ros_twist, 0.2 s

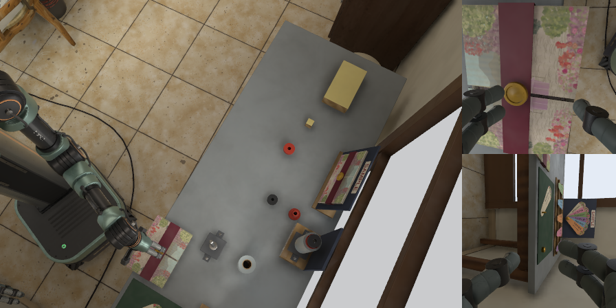R 365 -151 866, 81 47 -35, 30 18 94, 40, tips 0 -29 146, 12 28 147, -12 28 147. L 502 246 802, 17 6 -98, -92 -34 -18, 71, tips 0 45 145, 12 -44 146, -12 -43 146. Base. Camera 740 392 2189, -21 19 -96, 65 76 1

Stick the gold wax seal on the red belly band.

right_twist: {linear: {x: 0.000, y: 0.000, z: 0.000}, angular: {x: 0.00, y: 0.00, z: 0.00}}
right_gripper: {position: 0.040}
right_thumb: {thumb_x: 0.000, thumb_y: 0.000, thumb_z: 0.000}
right_index: {index_x: 0.000, index_y: 0.000, index_z: 0.000}
right_middle: {middle_x: 0.000, middle_y: 0.000, middle_z: 0.000}
left_twist: {linear: {x: -0.025, y: -0.009, z: -0.003}, angular: {x: 0.05, y: -0.15, z: -0.01}}
left_gripper: {position: 0.071}
left_thumb: {thumb_x: 0.000, thumb_y: 0.000, thumb_z: 0.000}
left_index: {index_x: 0.000, index_y: 0.000, index_z: 0.000}
left_middle: {middle_x: 0.000, middle_y: 0.000, middle_z: 0.000}
cmd_vel: {linear: {x: 0.000, y: 0.000}, angular: {z: 0.00}}
